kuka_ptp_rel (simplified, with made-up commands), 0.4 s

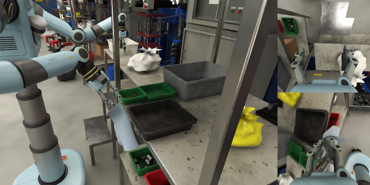R joints -22 67 134 24 -73 -58, 385 -432 130, 55 -25 -80, -83 -29 -48, 3. L joints 53 0 62 0 -115 0, 615 241 166, 0 0 -100, 0 100 0, 104. Torso joints 551. Camera 226 -1023 497, 34 82 -46, 93 -38 1

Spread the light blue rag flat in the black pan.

R: PTP_REL {A1 1.14, A2 5.64, A3 -6.33, A4 19.65, A5 11.63, A6 0.96}
R: GRIP(0.0)
